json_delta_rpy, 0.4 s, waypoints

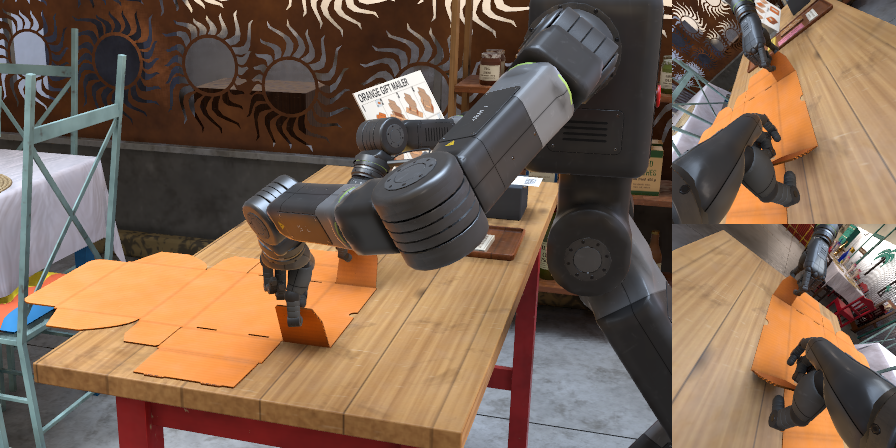R 363 -65 48, 0 1 -100, 25 97 1, 32, tips 16 14 109, 16 79 109, 7 43 74, -10 40 66, -21 39 60. L 365 226 49, 0 0 -100, -25 97 0, 32, tips 16 -14 108, 16 -79 109, 7 -44 74, -10 -40 66, -21 -40 59. Base. Camera -70 1402 574, 29 -91 -29, -95 -31 0

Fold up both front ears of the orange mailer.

{"right": {"position": {"x": 14.2, "y": -1.1, "z": 5.5}, "rotation": {"roll": 2.2, "pitch": -0.9, "yaw": -17.0}, "thumb": {"thumb_x": -0.3, "thumb_y": 0.1, "thumb_z": 0.9}, "index": {"index_x": -0.1, "index_y": 0.1, "index_z": 0.0}, "middle": {"middle_x": 0.0, "middle_y": 0.2, "middle_z": -0.4}, "ring": {"ring_x": -0.1, "ring_y": -0.1, "ring_z": 0.0}, "little": {"little_x": -0.1, "little_y": 0.4, "little_z": -0.3}}, "left": {"position": {"x": 14.4, "y": -0.9, "z": 5.2}, "rotation": {"roll": -2.6, "pitch": -1.0, "yaw": 16.9}, "grip": 0.34, "thumb": {"thumb_x": -0.1, "thumb_y": 0.2, "thumb_z": 0.0}, "index": {"index_x": -0.5, "index_y": 0.1, "index_z": -0.3}, "middle": {"middle_x": 0.0, "middle_y": 0.0, "middle_z": 0.1}, "ring": {"ring_x": 0.0, "ring_y": 0.3, "ring_z": 0.3}, "little": {"little_x": 0.2, "little_y": 0.0, "little_z": 0.1}}, "base": {"forward": 0.0, "left": -0.2, "turn_left": 0.0}}
